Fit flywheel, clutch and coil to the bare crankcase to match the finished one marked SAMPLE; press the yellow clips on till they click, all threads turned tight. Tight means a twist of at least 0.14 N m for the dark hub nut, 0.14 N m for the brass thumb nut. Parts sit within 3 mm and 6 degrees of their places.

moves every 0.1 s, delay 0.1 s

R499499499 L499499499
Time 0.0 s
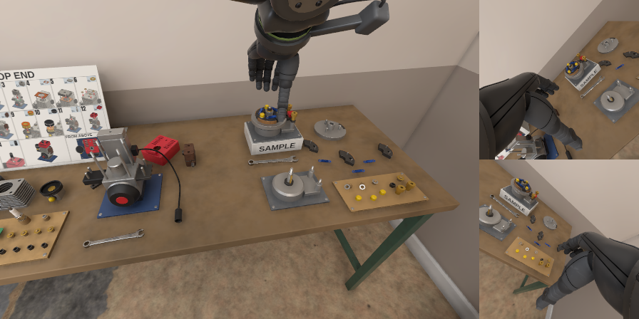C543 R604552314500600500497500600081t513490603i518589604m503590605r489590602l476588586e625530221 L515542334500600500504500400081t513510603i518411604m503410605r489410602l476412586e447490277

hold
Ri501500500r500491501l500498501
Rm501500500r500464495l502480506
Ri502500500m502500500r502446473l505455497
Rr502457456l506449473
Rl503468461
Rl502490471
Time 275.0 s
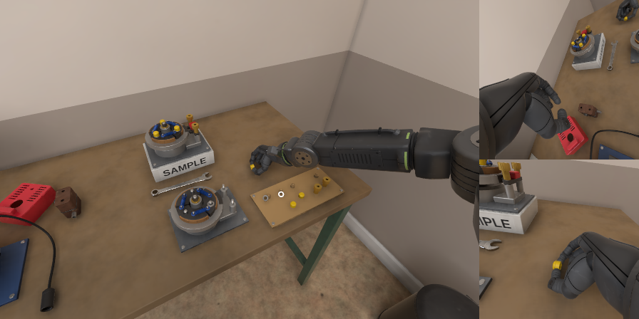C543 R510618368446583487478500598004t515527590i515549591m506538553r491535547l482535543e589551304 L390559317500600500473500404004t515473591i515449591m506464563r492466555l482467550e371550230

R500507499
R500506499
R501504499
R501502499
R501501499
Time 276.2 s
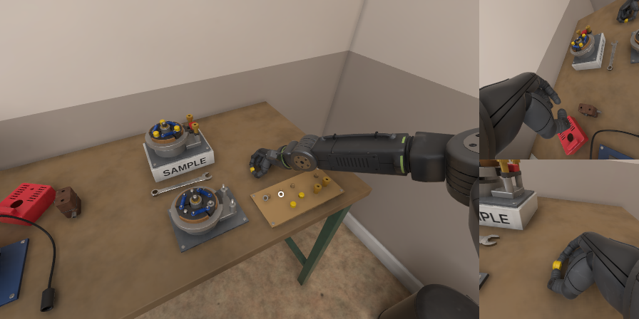C543 R510621368446583487478500598005t515526590i515549591m506538553r491535547l482535543e588553304 L390559317501600500473500404004t515473591i515449591m506464563r492466555l482467550e371550230

Rt500498500i500502500
Rt500497500i500503500
Rt499494501i499507500m500500501r500500501l500499501
Rt498491501i498510500m500499504r500500503l500500502
Rt498491501i498510500m500500505r500499503l500499503
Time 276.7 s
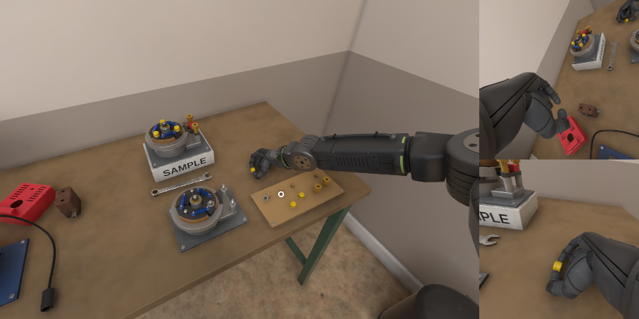C543 R510621368446583487478500598014t515521590i515557591m506537554r492534549l482535544e588553304 L390559317500600500473500404004t515473591i515449591m506464563r492466555l482467550e371550230

Ri498508500m500500505r500499505
Rt498496500m500500505l501498504
Rt499499500i500501500m500499504r500500504l501499504
Rt499503500i500496500
Rt500507499i501493499m500500498r500501499l500501499
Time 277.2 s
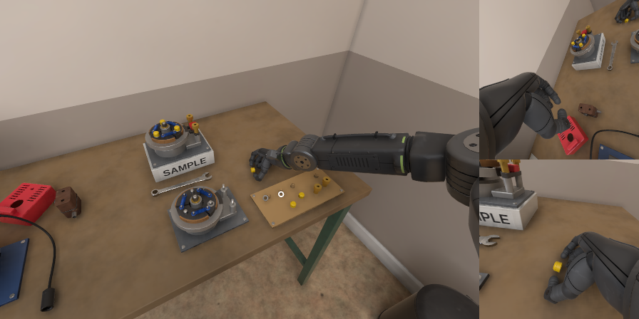C543 R510621368446583487478500598022t514515590i514563591m506537561r492533554l482533549e588553304 L390559317501600500473500404004t515473591i515449591m506464563r492466555l482467550e371550230

Rt500508499i501493499m500500497r500500497l500500498
R503498499t500507499i501495499
R504494500t500505499i501496499m500500497r500500498l501500498
R507489500t499496501i499504502m500500503r500501503l500500502
R509485501l500500502
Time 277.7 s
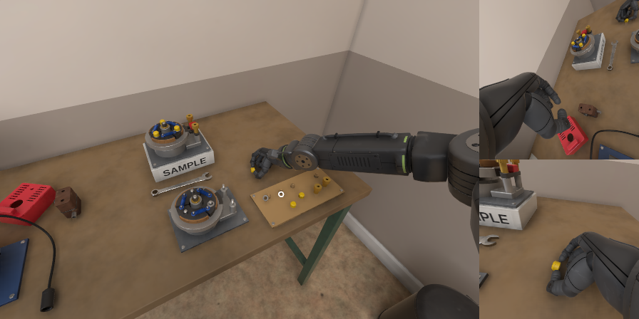C543 R511620368446583487478501598008t514524589i515554589m506537558r492534552l482533547e589553304 L390559317501600500473500404004t515473591i515449591m506464563r492466555l482467550e371550230

R511482501t500495501
R512482501r500500501l500500501
R508487500l500500501
hold
hold
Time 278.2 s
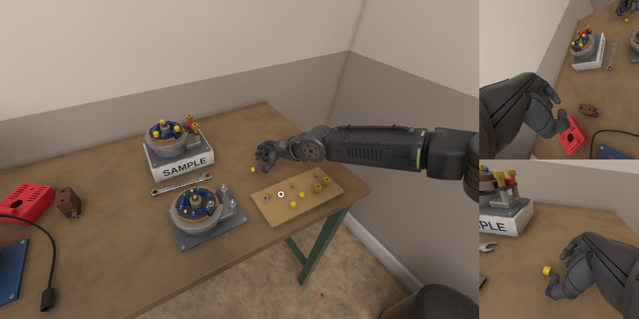C543 R514614369446583488478500598017t514519590i514560592m506537562r492534555l482533550e593551302 L390559317500600500473500404004t515473591i515449591m506464563r492466555l482467550e371550230

R501499499
hold
hold
R499494498502500495500t500501500i500499500
R497489498503500488500t500504500i501496499m500500499r500500499l500500499e487475506
R492488497505499478500t500501500i500499500m500500501r500499500l501500500e475464510
